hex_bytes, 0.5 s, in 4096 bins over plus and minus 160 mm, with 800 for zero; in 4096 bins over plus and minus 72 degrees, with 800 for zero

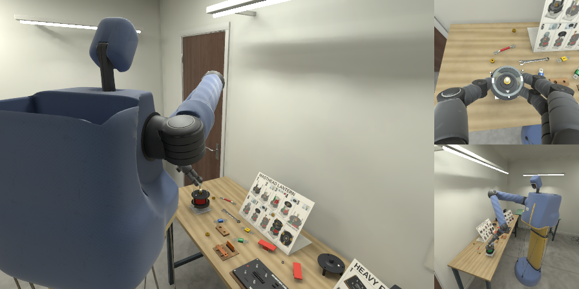R -109 714 1410, 53 81 24, 41 0 -91, 50, tips 0 -37 176, 15 37 178, -15 34 178. Base. Camera 1780, 1 32 95, 100 -3 0

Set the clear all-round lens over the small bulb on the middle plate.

7918167D77FA800809C45800800800800800800800800800800800800
